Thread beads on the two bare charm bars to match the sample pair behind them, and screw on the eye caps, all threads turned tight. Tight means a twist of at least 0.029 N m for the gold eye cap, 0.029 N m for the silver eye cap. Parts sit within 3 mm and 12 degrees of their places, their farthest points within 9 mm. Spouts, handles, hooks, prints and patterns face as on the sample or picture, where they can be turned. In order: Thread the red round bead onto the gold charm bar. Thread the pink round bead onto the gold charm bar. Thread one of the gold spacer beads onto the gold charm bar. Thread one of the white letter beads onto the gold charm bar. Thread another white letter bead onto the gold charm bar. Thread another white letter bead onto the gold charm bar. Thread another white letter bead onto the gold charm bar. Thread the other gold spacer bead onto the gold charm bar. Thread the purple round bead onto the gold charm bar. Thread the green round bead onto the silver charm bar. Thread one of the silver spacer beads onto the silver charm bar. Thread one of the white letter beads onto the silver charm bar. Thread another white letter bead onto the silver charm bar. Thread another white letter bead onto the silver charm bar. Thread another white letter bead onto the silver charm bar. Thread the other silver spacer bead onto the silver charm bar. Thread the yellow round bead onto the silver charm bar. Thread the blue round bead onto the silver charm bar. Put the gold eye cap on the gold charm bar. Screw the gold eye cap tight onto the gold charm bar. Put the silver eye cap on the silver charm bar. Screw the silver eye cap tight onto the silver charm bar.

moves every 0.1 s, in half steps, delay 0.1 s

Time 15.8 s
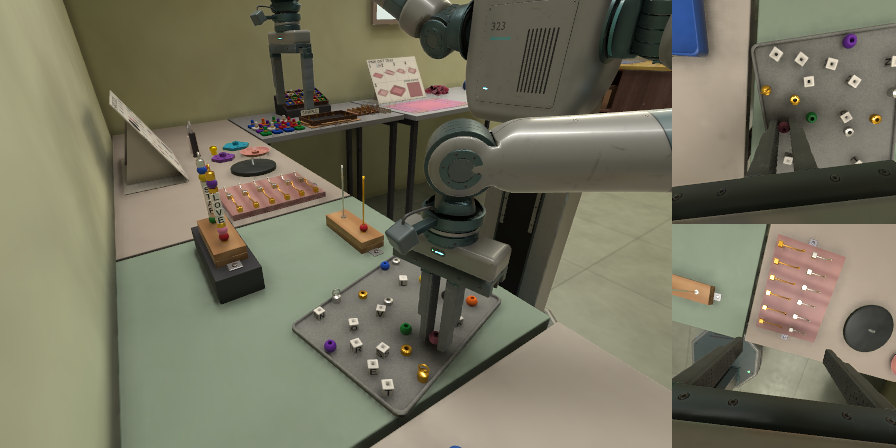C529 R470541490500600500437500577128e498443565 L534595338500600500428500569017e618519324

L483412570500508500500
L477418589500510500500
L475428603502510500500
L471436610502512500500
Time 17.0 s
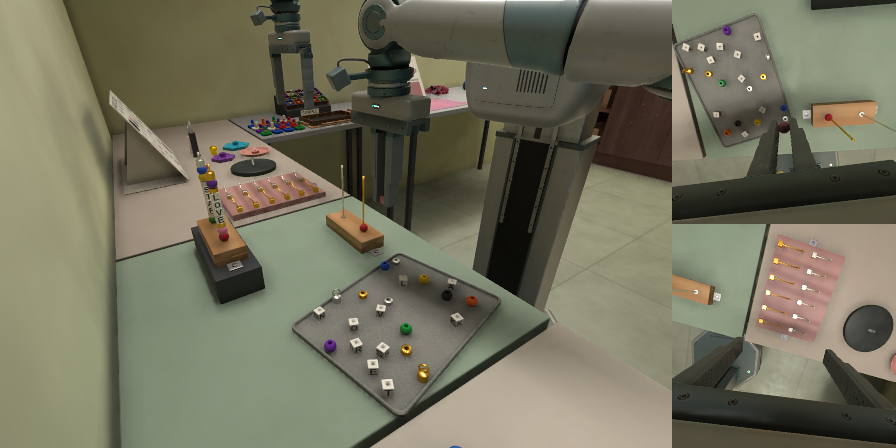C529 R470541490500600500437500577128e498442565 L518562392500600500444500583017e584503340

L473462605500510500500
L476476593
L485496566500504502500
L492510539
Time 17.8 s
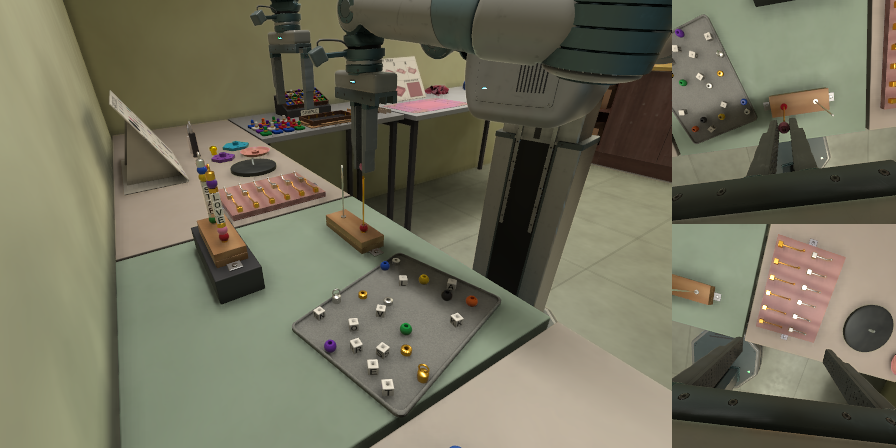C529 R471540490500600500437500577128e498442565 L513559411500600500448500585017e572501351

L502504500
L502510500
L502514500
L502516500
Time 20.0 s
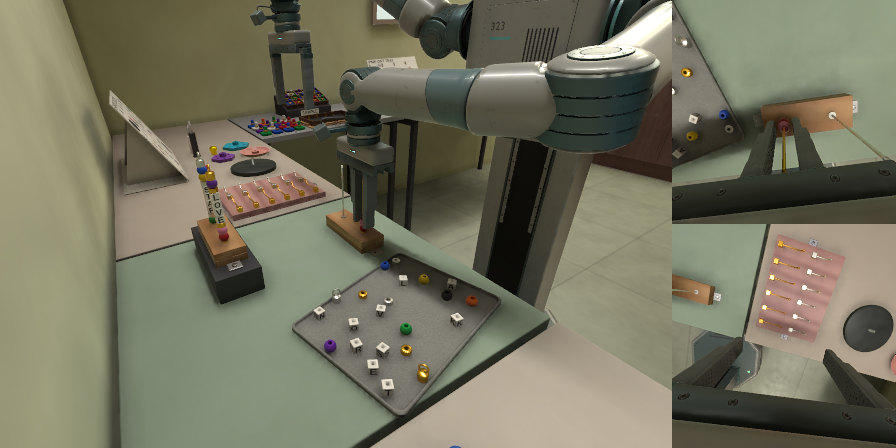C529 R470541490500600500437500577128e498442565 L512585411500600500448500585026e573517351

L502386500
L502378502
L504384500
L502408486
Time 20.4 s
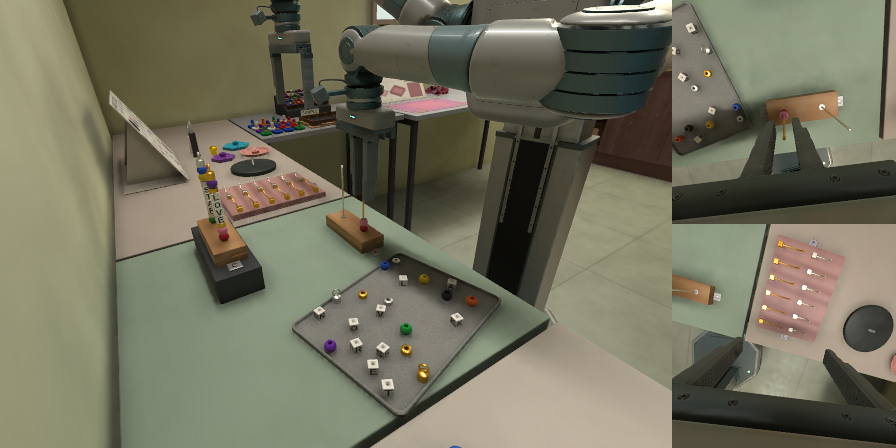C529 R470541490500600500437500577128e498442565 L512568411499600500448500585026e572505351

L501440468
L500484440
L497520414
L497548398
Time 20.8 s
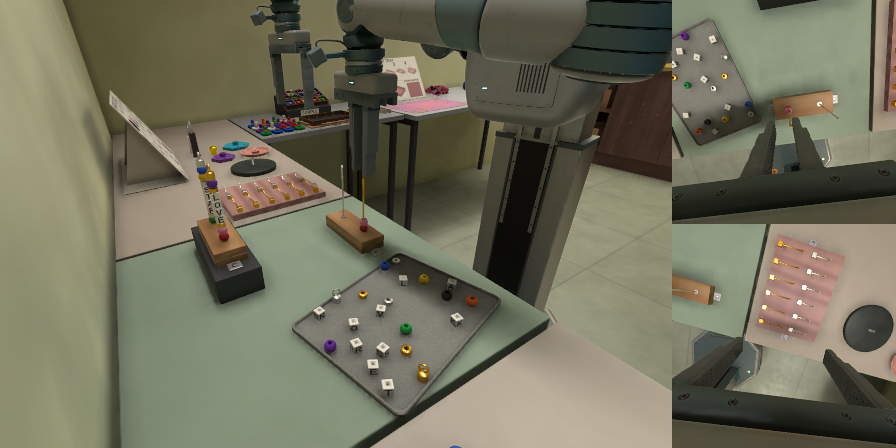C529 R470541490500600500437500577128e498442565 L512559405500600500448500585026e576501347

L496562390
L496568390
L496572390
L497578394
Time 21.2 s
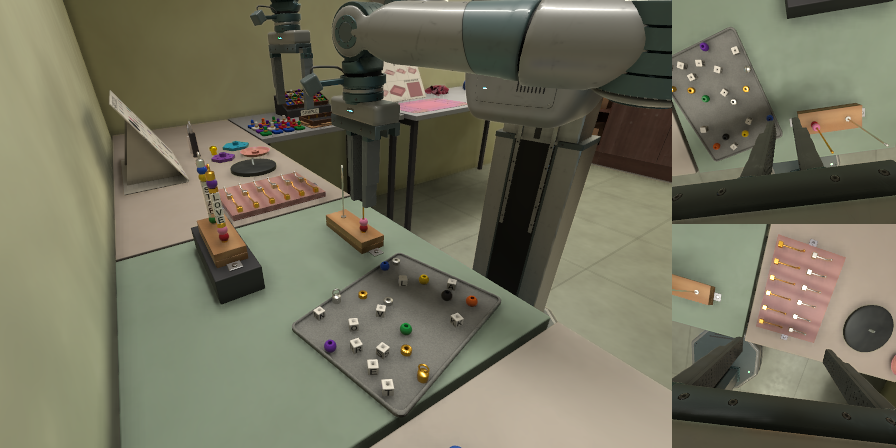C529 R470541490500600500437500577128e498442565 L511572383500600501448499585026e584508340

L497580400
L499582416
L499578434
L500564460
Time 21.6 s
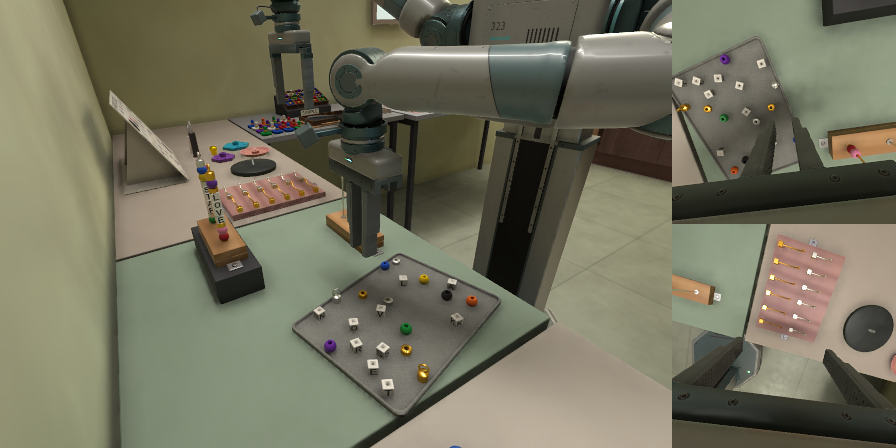C529 R470541490500600500437500577128e498442565 L510584369500600501448499585026e590515337

L500546480
L501524492
hold
hold
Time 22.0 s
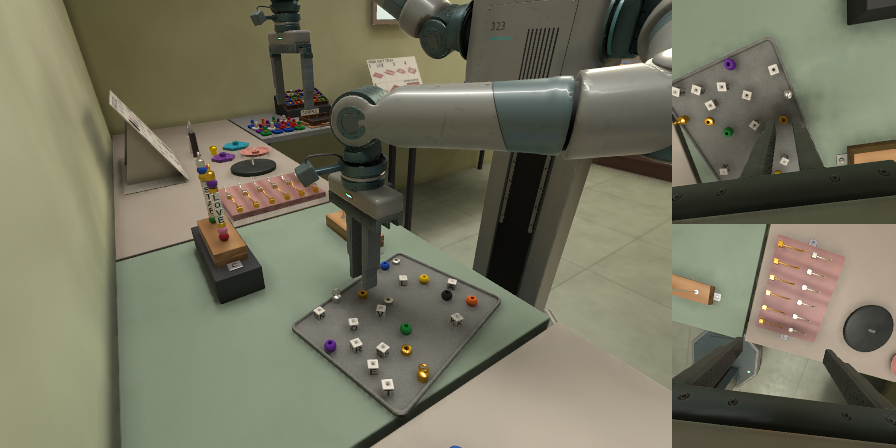C529 R470541490500600500437500577128e498442565 L509592365500600500448500585026e590518337

hold
L504510500
L502522500
L502530500
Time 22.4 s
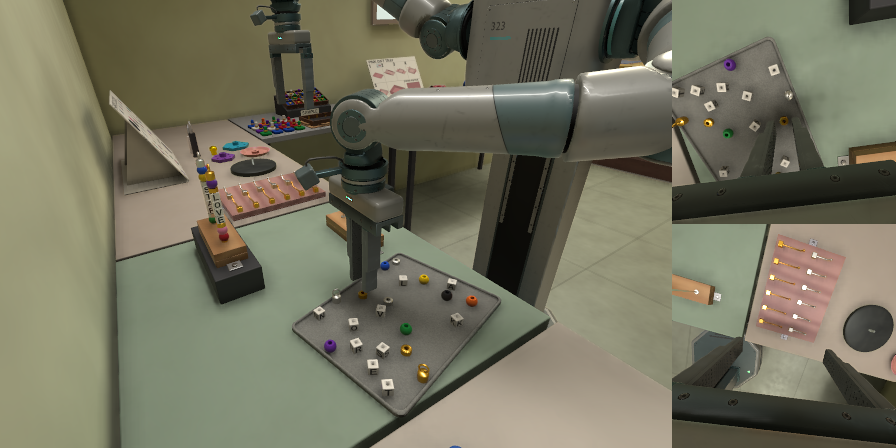C529 R470541490500600500437500577128e498442565 L510595365500600500448500585026e590519337

L502530500
L502524500
L502518502
L502510502
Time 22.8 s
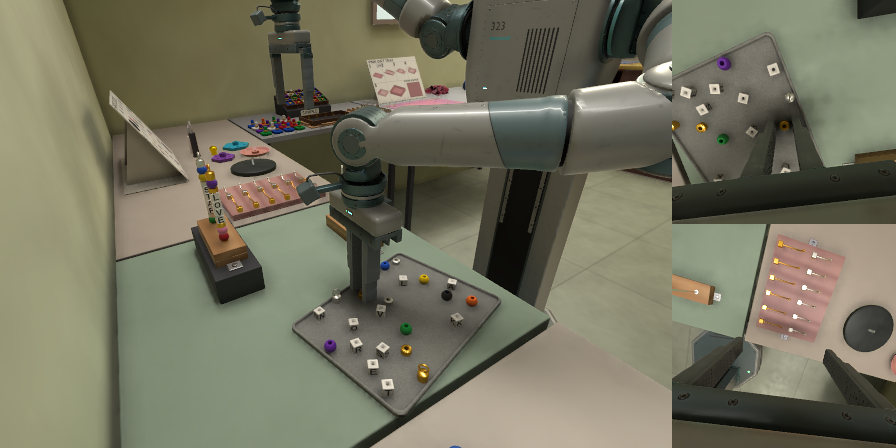C529 R470541490500600500437500577128e498442565 L509599365500600500448500585026e590522338

hold
hold
L504498500500500500485
hold
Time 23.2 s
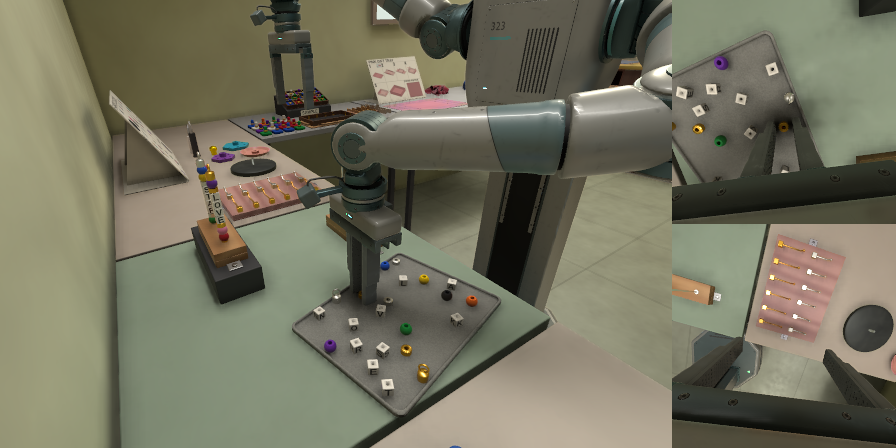C529 R470541490500600500437500577128e498442565 L510600365500600500448500585014e590522338

hold
L502498500
L502494500
L502474500
L502448504
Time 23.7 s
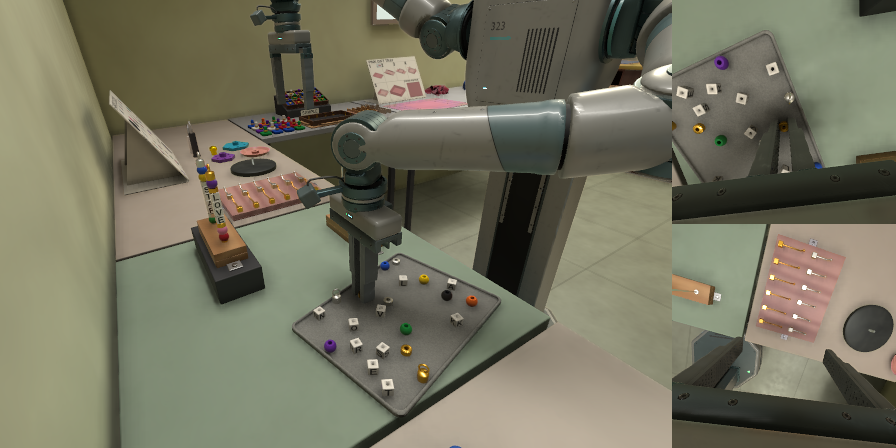C529 R470541490500600500437500577128e498442565 L510597365500600500448500585015e590522338

L505416524
L505396550
L508392576
L508398594
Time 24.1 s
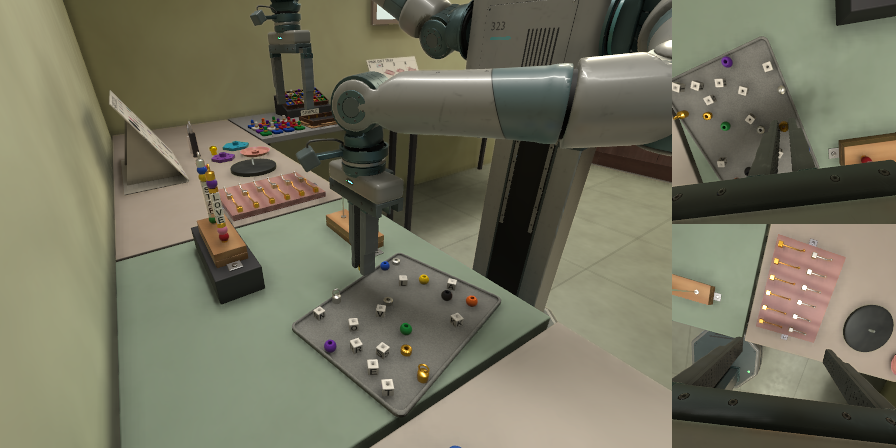C529 R471541490500600500437500577128e498442565 L510583372499600500448500585015e588514338

L509408604
L510414612
L510418614
L510420616
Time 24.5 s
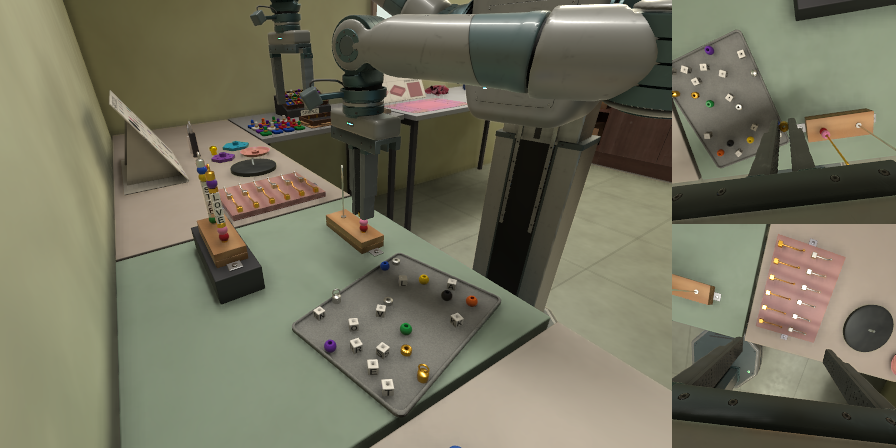C529 R470541490500600500437500577128e498442565 L511566393499600500448500585015e581506342

L512430609
L510446597
L508474572
L507498546
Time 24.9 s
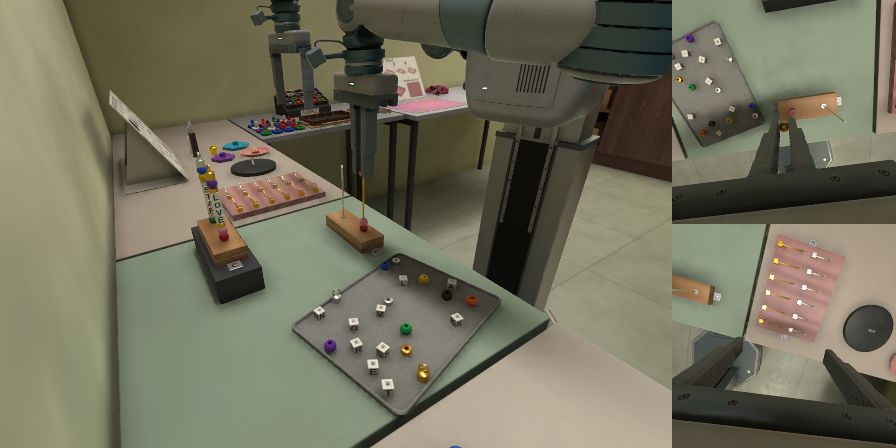C529 R470541490500600500437500577128e498442565 L512558408500600500448500585015e573500350

L505508524
hold
hold
hold
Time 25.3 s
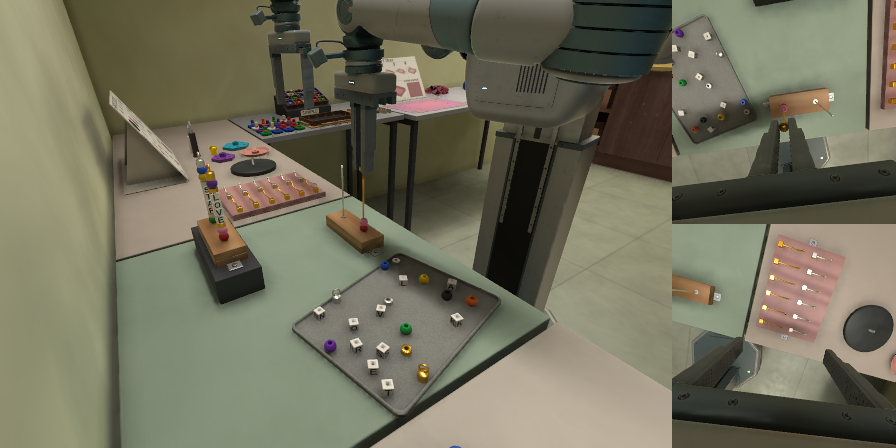C529 R470541490500600500437500577128e498442565 L512559411500600500448500585015e572501351

L504504500
L504510500
L504516498
L502520498
L502534500
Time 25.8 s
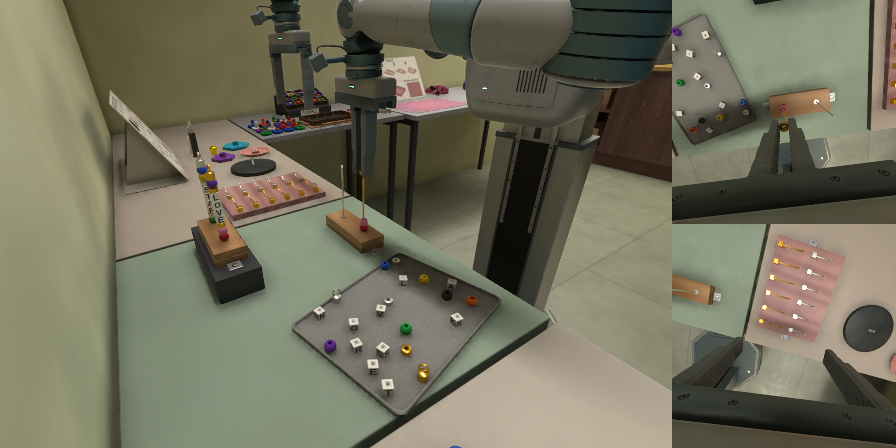C529 R470541490500600500437500577128e498442565 L512562411500600500448500585015e572502351

L502550500
L504576500
L504596500
L504596500
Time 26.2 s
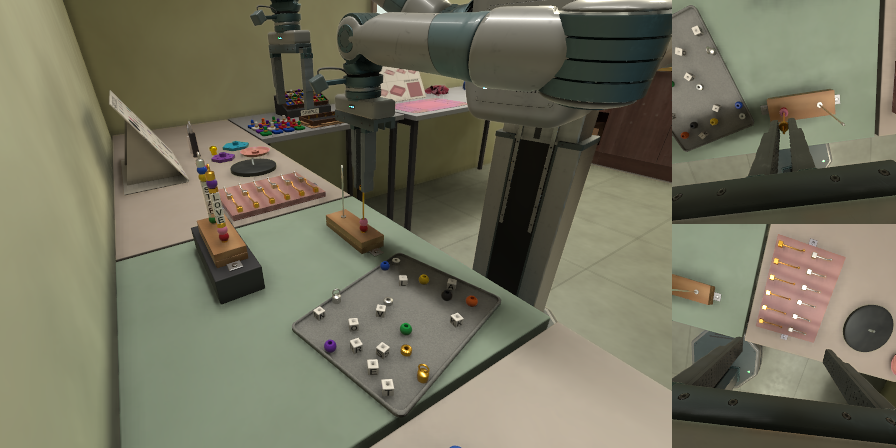C529 R470541490500600500437500577128e498442565 L512576411500600500448500585015e573510351

L502580500
L502552500
L502530500500500500511
hold
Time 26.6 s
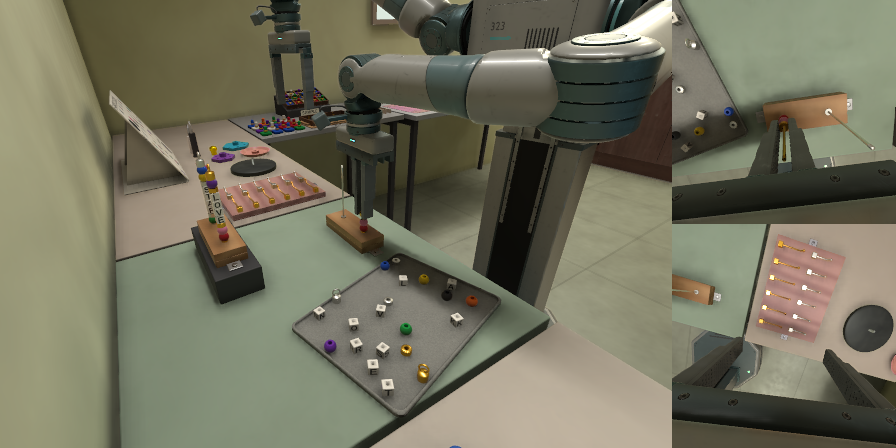C529 R470541490500600500437500577128e498442565 L512585411500600500448500585022e573517351

hold
hold
L504498500
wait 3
L502470500
L502440500
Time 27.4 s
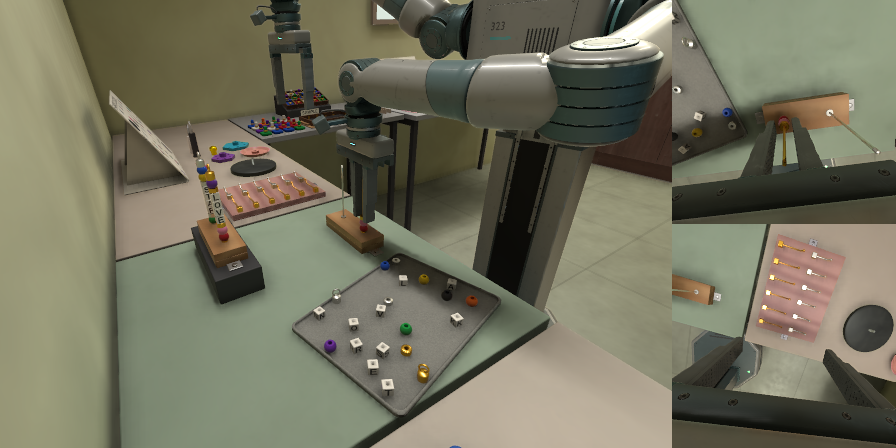C529 R470541490500600500437500577128e498442565 L512585411500600500448500585026e573516351

L502402500
L502382500
L504380498
L503394490500498500500
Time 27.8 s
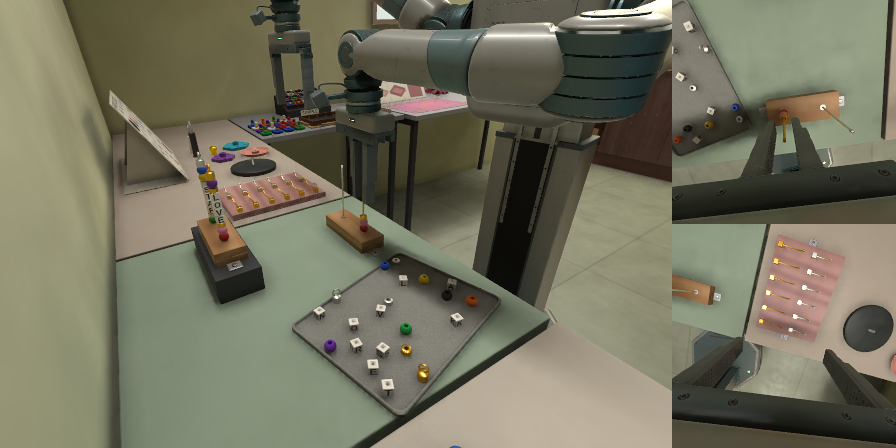C529 R470541490500600500437500577128e498442565 L512569411500600500448500585026e572505351

L502428464500490500500
L501462432500482500500
L501500399500472500500
L501524379500464500500
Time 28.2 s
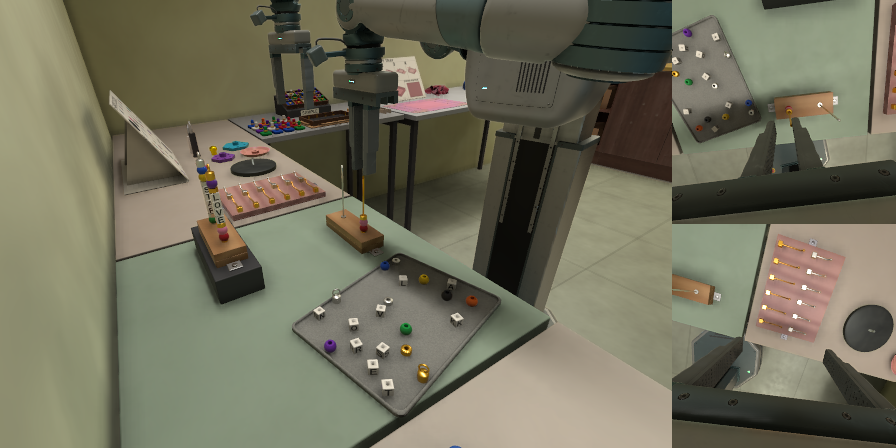C529 R470541490500600500437500577128e498442565 L512558404500600500442500582026e577500346

L502538371500458500500
L500542369500454500500
L500542371500450500500
L500542371498448500500
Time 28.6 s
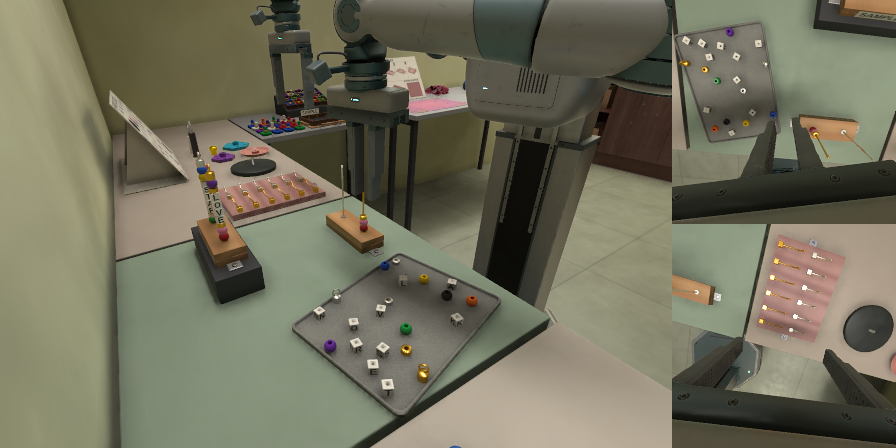C529 R470541490500600500437500577128e498442565 L512565379500600501421500561026e587504338

L500542369498448500500
L500544369498448500500
L500544369498450502500
L500546369498450502500
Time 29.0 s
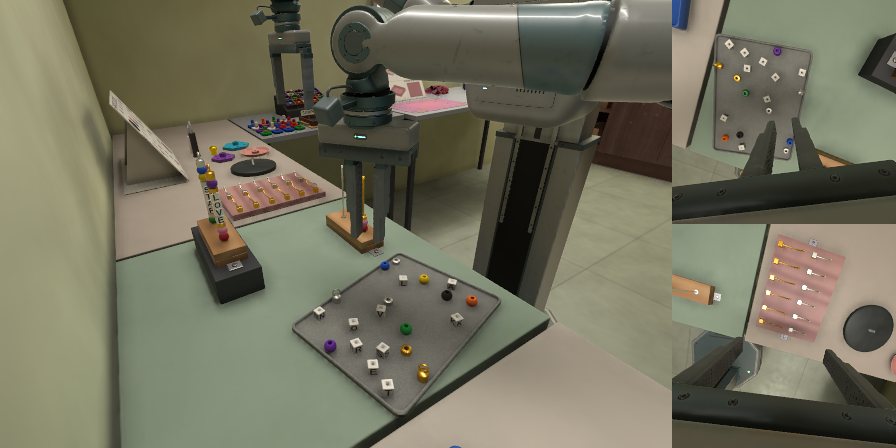C529 R470541490500600500437500577128e498442565 L511573356500600501406500534026e594508334

L501552373498454502500
L501558379500456500500
L501564395498464500500
L501568415498472500500
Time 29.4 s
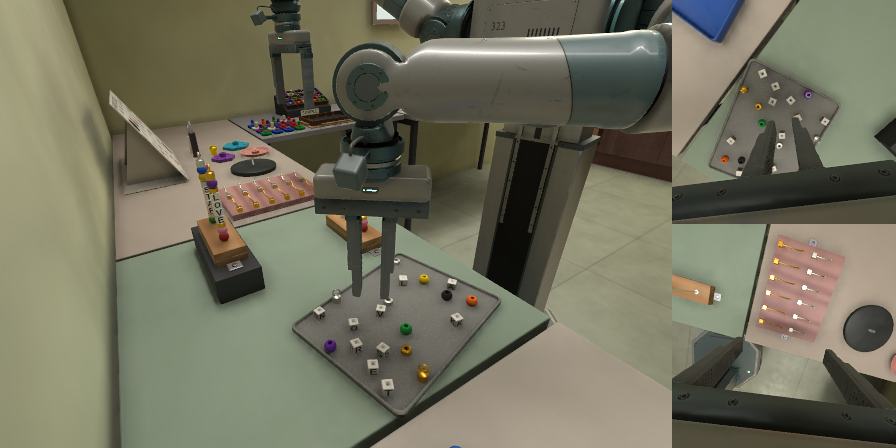C529 R470541490500600500437500577128e498442565 L511583335500600501400500507026e596513332

L500560446498482502500
L501546472
L503526490
hold
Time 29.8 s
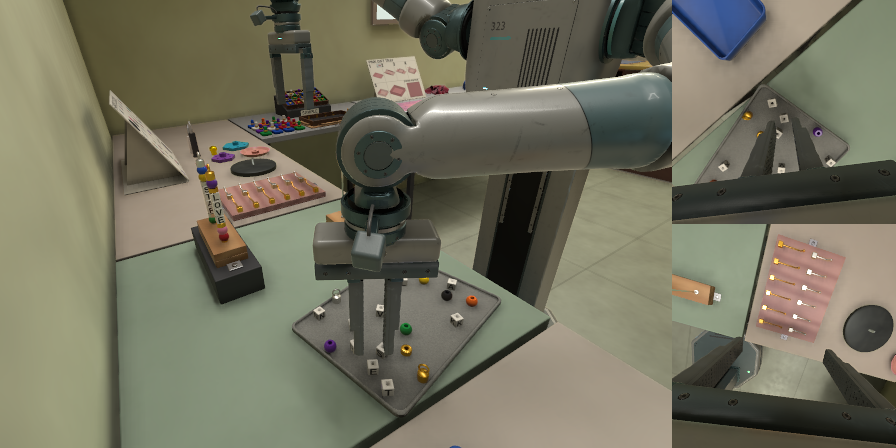C529 R470541490500600500437500577128e498443565 L511592327500600501400500499026e596517333

hold
L502498500
hold
L502500500
L500508502
L500516502
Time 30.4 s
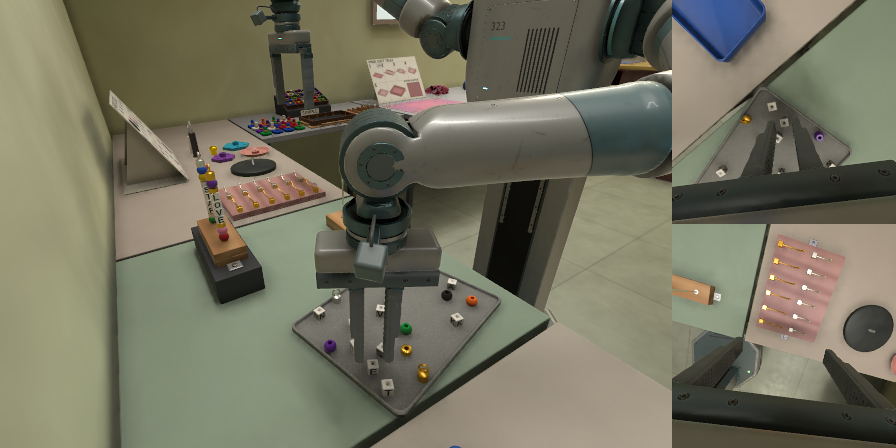C529 R470541490500600500437500577128e498442565 L511593327500600500400500500026e596518333

L500524502
L502524500
L502522500
L504514500
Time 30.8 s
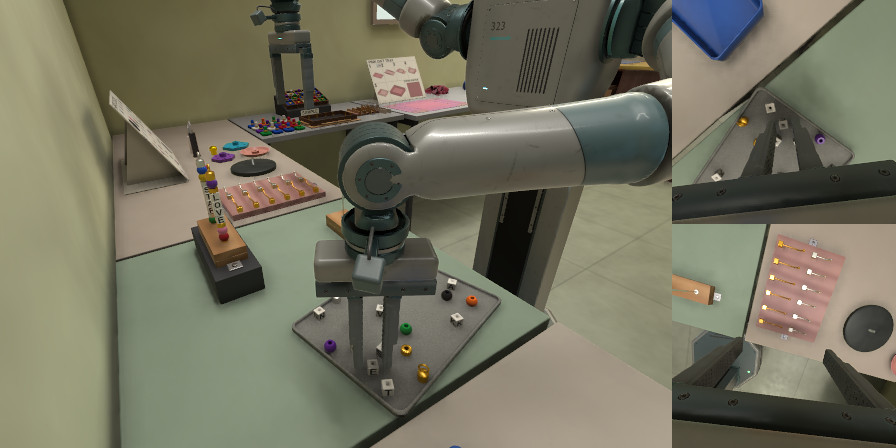C529 R470541490500600500437500577128e498442565 L510597327500600500400500499026e596520334

L504508500
L502502500500500500484
L502500500
hold
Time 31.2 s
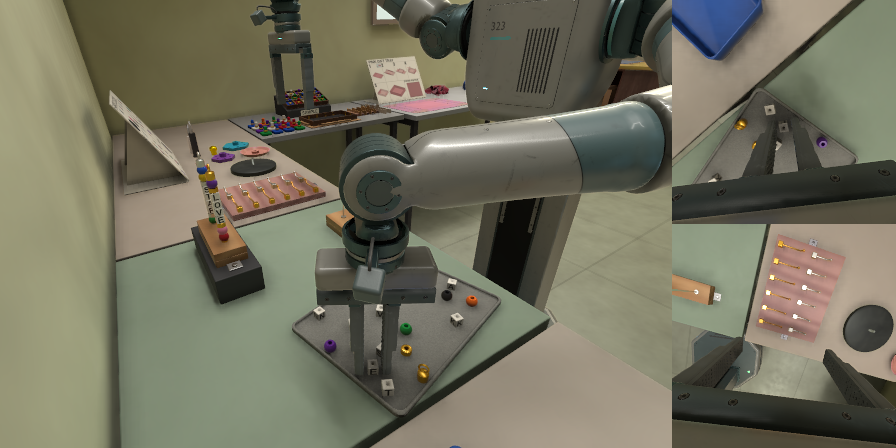C529 R470541490500600500437500577128e498442565 L510598327500600500400500500014e595521334

hold
L504494500
L504474500
L502450504
L503424526500510500500
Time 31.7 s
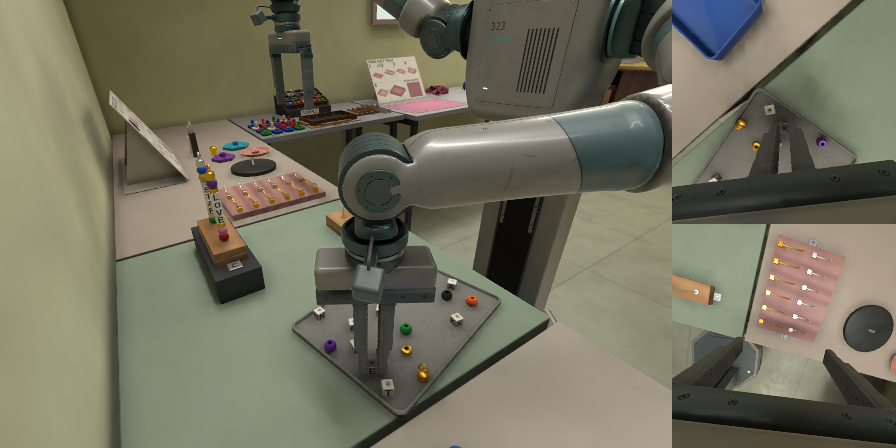C529 R470541490500600500437500577128e498442565 L510595327500600500400500500014e596519334

L504410554500520500500
L505412584500530500500
L505420604500538500500
L507432618502544498500
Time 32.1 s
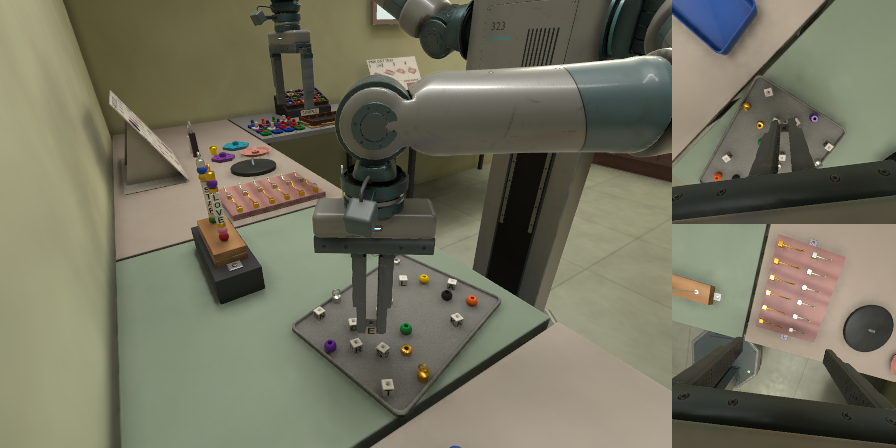C529 R471541490500600500437500577128e498442565 L511580340499600500401499515014e596512332

L507440624502546498500
L506448628502548498500
L506450628500550500500
L506452628502552500500
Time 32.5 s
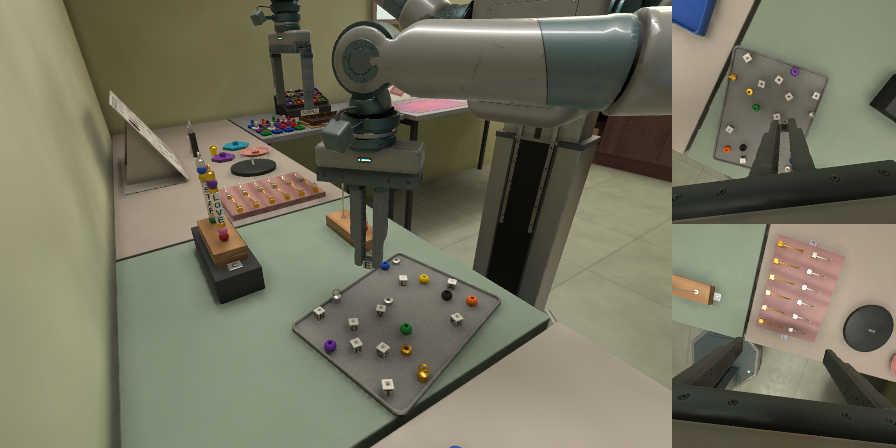C529 R470541490500600500437500577128e498442565 L511572359500600500408500539014e592507334

L506452628502552500500
L506452628502550500500
L506452630502550500500
L506452628500546500500
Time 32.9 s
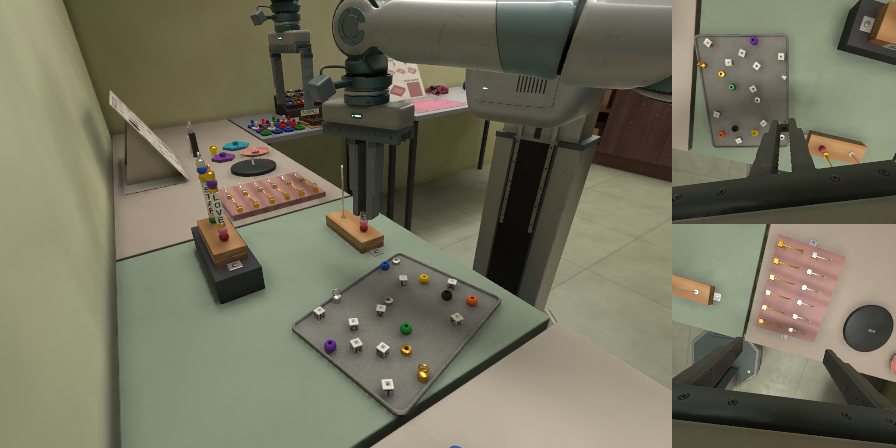C529 R470541490500600500437500577128e498442565 L512563384500600500427500568014e584503340

L507452626500542500500
L507462620500536500500
L507474606502528500500
L506494576502518500500
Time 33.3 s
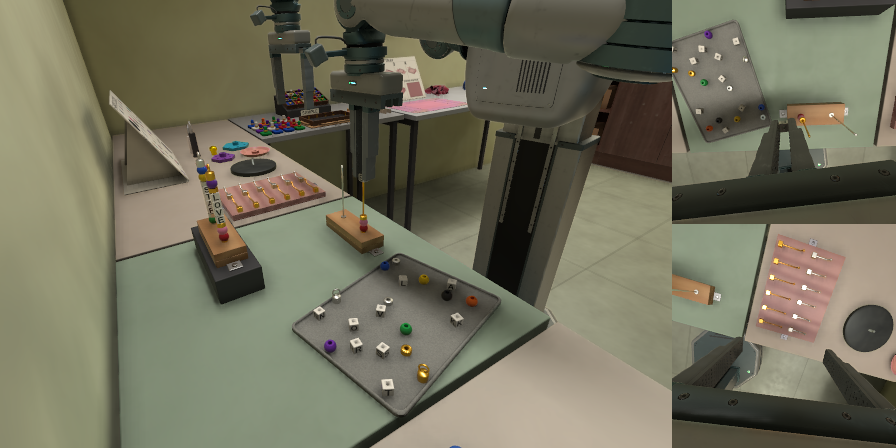C529 R470541490500600500437500577128e498442565 L512556405500600500444500583014e575499348

L505510546
L502514522500504500500
hold
hold
